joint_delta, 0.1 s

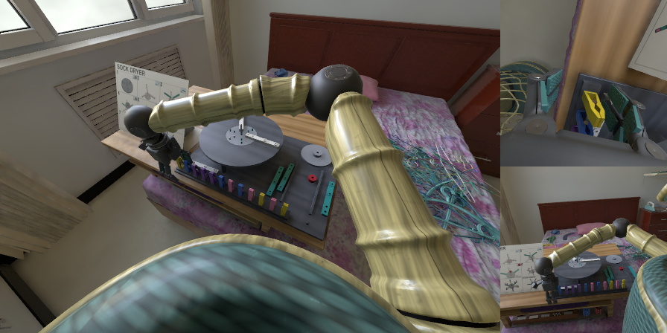R joints 105 -21 85 95 96 83 30, 403 439 29, 14 -2 -99, 99 -9 14, 80. Torso joints 479. Camera 122 29 524, 60 25 -76, 38 -93 0

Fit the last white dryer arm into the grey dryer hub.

R496495499486499497491499
